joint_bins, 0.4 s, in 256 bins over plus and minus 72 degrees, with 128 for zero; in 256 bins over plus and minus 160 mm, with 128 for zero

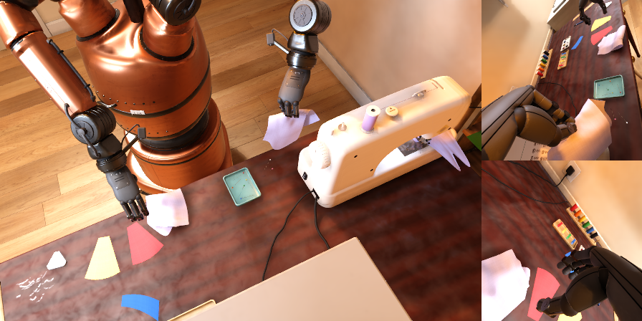R joints -31 71 10 80 -81 17 60, 485 254 858, 1 1 -100, 71 71 1, 52, tips 13 7 105, 18 71 105, 3 71 105, -10 72 102. L joints -29 -31 -91 121 -6 27 -73, 193 525 956, 0 1 -100, -100 0 0, 0, tips 13 -30 104, 17 -37 104, 4 -36 105, -11 -38 102. Torso joints 108. Camera 737 663 1635, -48 -24 -85, -35 93 -7

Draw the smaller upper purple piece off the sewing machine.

128 128 128 128 128 128 128 163 128 128 128 128 128 128 128 128 128 128 128 128 89 132 111 124 126 129 129 0 128 128 128 128 128 128 128 128 128 128 128 128 129
